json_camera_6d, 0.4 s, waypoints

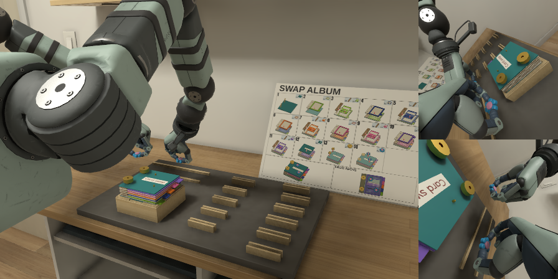R -76 59 972, 24 82 52, -71 -22 67, 11, tips 14 22 91, 15 55 91, 5 37 56, -9 35 50. L -195 46 973, 3 95 32, -94 -8 33, 11, tips 14 -23 91, 15 -54 92, 5 -38 54, -8 -35 48. Base. Camera 470, -3 -94 -33
{"right": {"position": [-0.076, 0.059, 0.972], "rotation": [-0.659, 0.531, -0.533, -0.713, -0.217, 0.667], "gripper": 0.011, "thumb": [0.014, 0.022, 0.091], "index": [0.015, 0.055, 0.091], "middle": [0.005, 0.037, 0.056], "ring": [-0.009, 0.035, 0.050]}, "left": {"position": [-0.195, 0.046, 0.973], "rotation": [-0.336, 0.316, -0.887, -0.941, -0.080, 0.328], "gripper": 0.011, "thumb": [0.014, -0.023, 0.091], "index": [0.015, -0.054, 0.092], "middle": [0.005, -0.038, 0.054], "ring": [-0.008, -0.035, 0.048]}, "base": [0.000, 0.000, 0.000]}

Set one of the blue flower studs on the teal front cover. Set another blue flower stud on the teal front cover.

{"right": {"position": [-0.112, 0.069, 0.881], "rotation": [-0.723, 0.496, -0.481, -0.646, -0.240, 0.725], "gripper": 0.000, "thumb": [0.014, 0.027, 0.089], "index": [0.015, 0.050, 0.090], "middle": [0.005, 0.037, 0.054], "ring": [-0.009, 0.036, 0.049]}, "left": {"position": [-0.195, 0.046, 0.973], "rotation": [-0.336, 0.316, -0.887, -0.941, -0.081, 0.327], "gripper": 0.007, "thumb": [0.015, -0.025, 0.089], "index": [0.016, -0.050, 0.090], "middle": [0.005, -0.038, 0.054], "ring": [-0.008, -0.036, 0.049]}, "base": [0.000, 0.000, 0.000]}
